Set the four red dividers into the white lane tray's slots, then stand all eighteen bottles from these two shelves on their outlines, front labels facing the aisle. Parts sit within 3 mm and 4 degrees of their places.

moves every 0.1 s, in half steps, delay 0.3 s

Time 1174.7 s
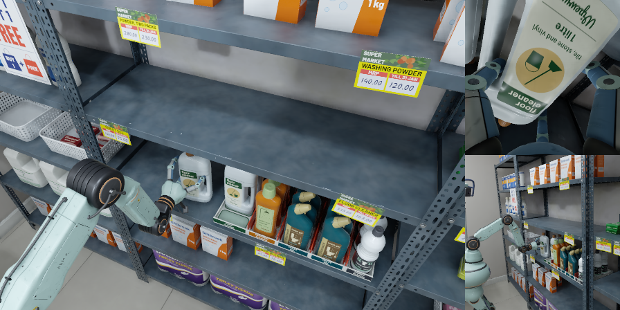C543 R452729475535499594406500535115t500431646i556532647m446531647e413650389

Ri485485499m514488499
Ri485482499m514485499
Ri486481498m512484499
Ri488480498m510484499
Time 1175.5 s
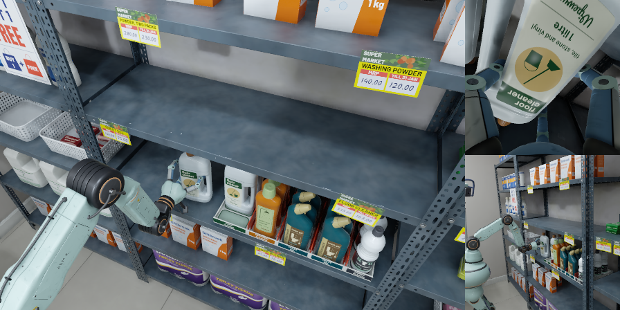C543 R452729476535499594406500535099t500432646i545527647m455526646e413650389

Rt500525500i505505499m494506499
Ri506505499m492507499
Rt500519500i505498499m492500499
Rt500518499i504491500m493491500
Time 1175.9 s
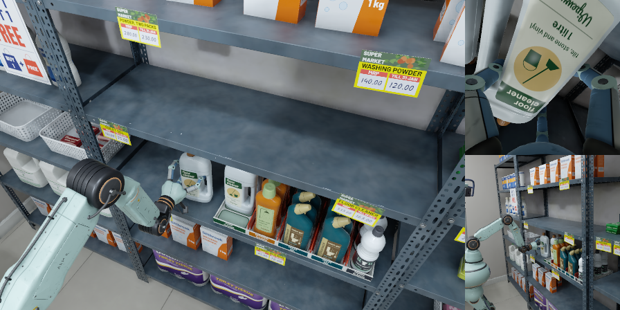C543 R452729475535499594406499535099t500432646i546526647m455526647e413650389

Rt500519498i502484500m497483500
hold
hold
Ri498490501m499488500
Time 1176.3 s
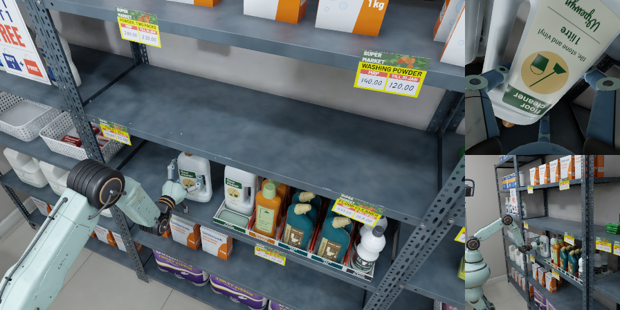C543 R453729475535499594406500535104t500442646i549534646m450535646e413650389

Rt500523499i497487501m499489500
Ri497483500
Ri497480499
Ri495479499m499490500
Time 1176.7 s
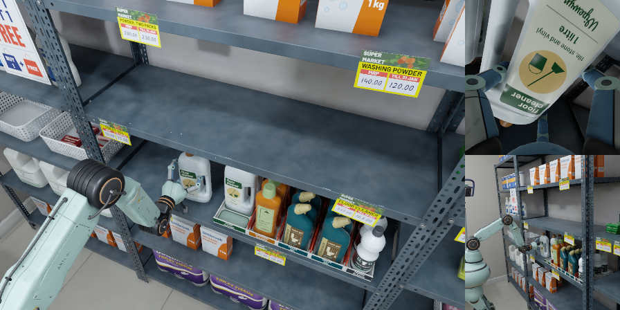C543 R452729475535499594406500535103t500438645i548531646m449531646e413650389

R498498500i494478498
R498494500
R498490500
R500486500
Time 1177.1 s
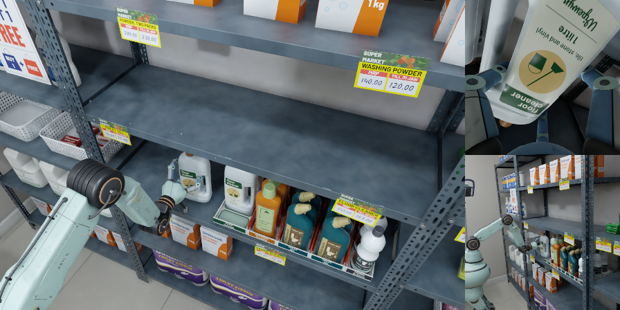C543 R452729475535499594406499535103t500438646i547530647m448530646e413650389

R500480500
R500476500
hold
R500488498
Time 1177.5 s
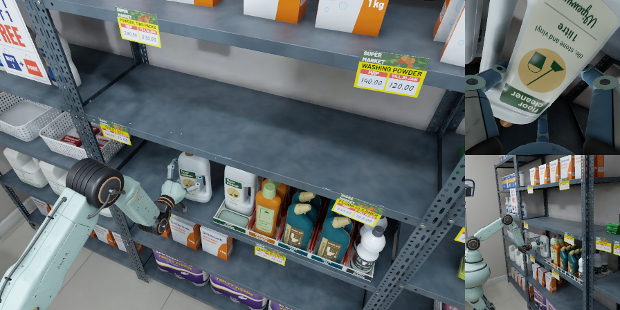C543 R452729475535500594406499535102t500437646i548529647m450530646e413649389

R500492498
R500494498498500496500
hold
hold
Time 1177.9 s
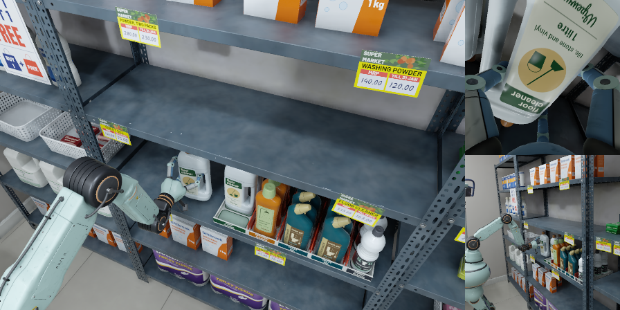C543 R452726476535499594406499535102t500437646i549529647m450531646e412647388

hold
hold
hold
R498494498
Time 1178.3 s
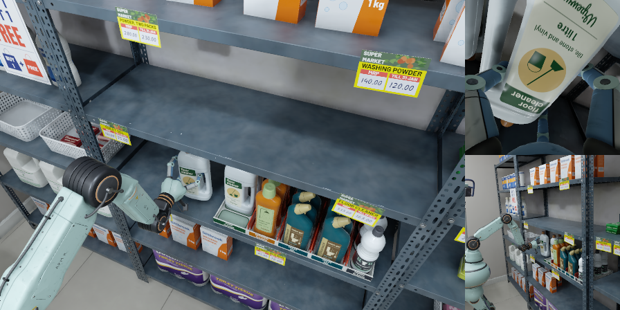C543 R452726475535500594406500535102t500437646i549529647m450531646e412646388

hold
hold
hold
R512490481500502498500
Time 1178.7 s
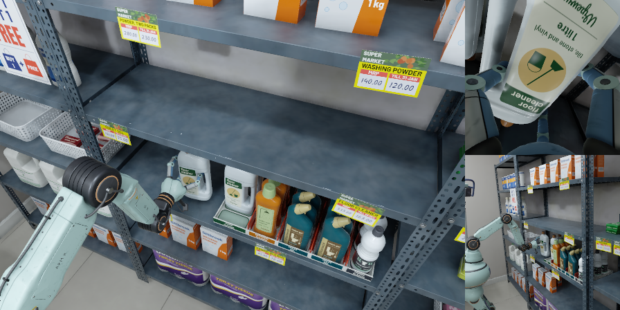C543 R452726475535500594406500535102t500437646i549529647m450531646e412646388

R526482461500504498500
R538476444500506498500
R547474437500508498500
R549478441500508498500
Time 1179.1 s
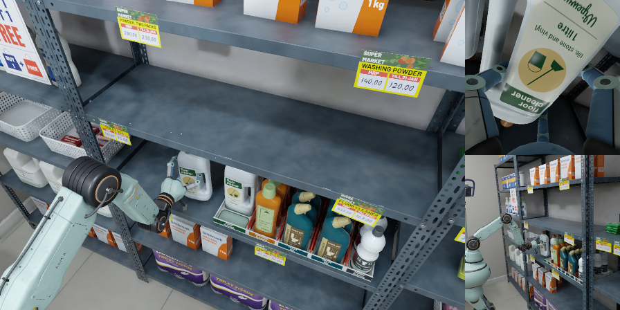C543 R453725474536500593407500536102t500437646i549529647m450531646e413646387

R546482447500506500500
R550484451500506500500
R555484456500506498500
R563486455500506498500
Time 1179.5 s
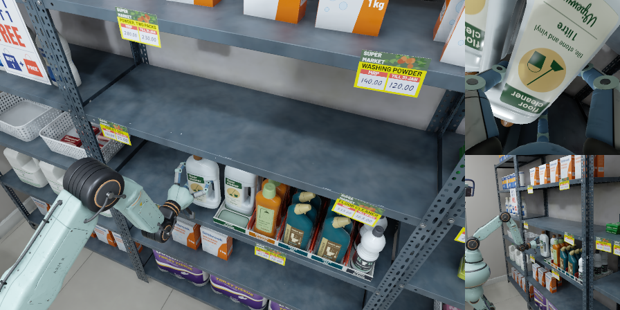C543 R463721461540499591409500540102t500437646i549529647m451531646e417641380

R567486457500506500500
R562488463500506500500
R553492472500504498500
R535502492500502498500
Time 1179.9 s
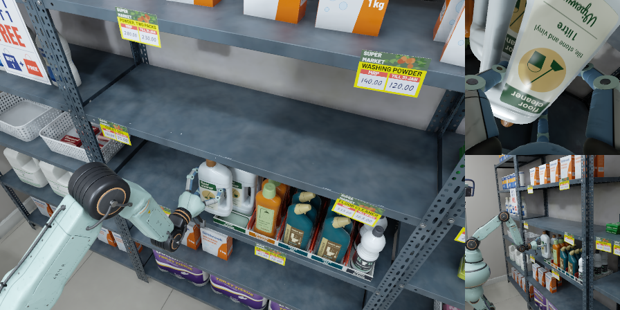C543 R475718451544499590410499544102t500437646i549528647m451531646e423639373

R519512508500502498500
R505510509
hold
hold
